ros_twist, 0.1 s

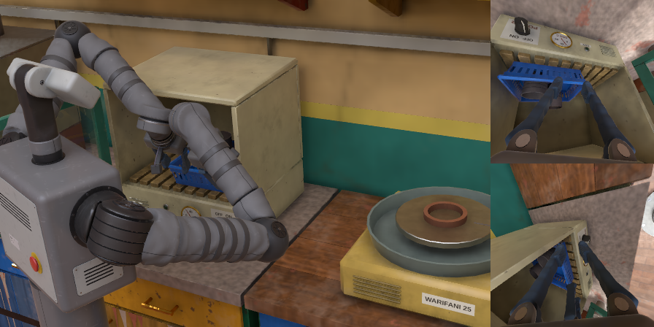R 485 43 247, 47 21 -86, -80 -30 -51, 28. L 453 224 241, 42 45 -79, -53 83 18, 42. Camera -501 -1396 1112, 53 73 -43, 78 -62 -8

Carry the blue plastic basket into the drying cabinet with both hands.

finished: true
